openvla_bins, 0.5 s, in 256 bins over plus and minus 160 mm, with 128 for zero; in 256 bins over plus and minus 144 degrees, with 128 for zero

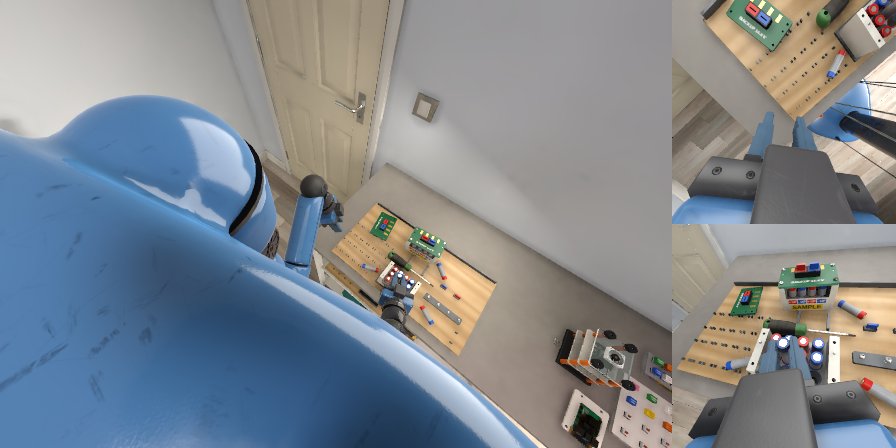R 218 189 777, 32 -46 82, 93 33 -18, 17. L 8 3 817, 32 47 82, -6 88 -48, 30. Base. Camera 874, 0 -48 -88

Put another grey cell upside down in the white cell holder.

128 129 130 128 128 128 86 128 128 128 128 128 128 80 128 128 128
